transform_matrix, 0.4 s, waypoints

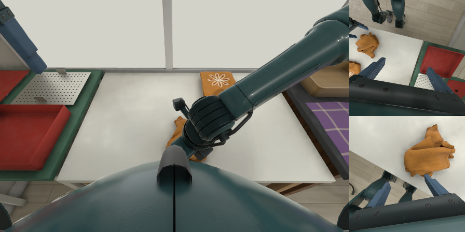R 292 -28 925, 16 16 -97, 67 -74 -1, 90. L 314 274 1196, 0 0 -100, 0 100 0, 110. Base. Head 0 52. Camera 104 0 1333, 61 0 -79, 0 -100 0
right matrix: 0.725 0.670 0.159 0.292 0.651 -0.742 0.157 -0.028 0.223 -0.010 -0.975 0.925; gripper: 0.090
left matrix: -1.000 0.000 0.000 0.314 0.000 1.000 0.000 0.274 0.000 0.000 -1.000 1.196; gripper: 0.110
base: 0.000 0.000 0.000
head: 0.000 0.909

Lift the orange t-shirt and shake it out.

right matrix: 0.872 0.440 0.214 0.286 0.423 -0.898 0.122 -0.030 0.246 -0.015 -0.969 0.900; gripper: 0.087
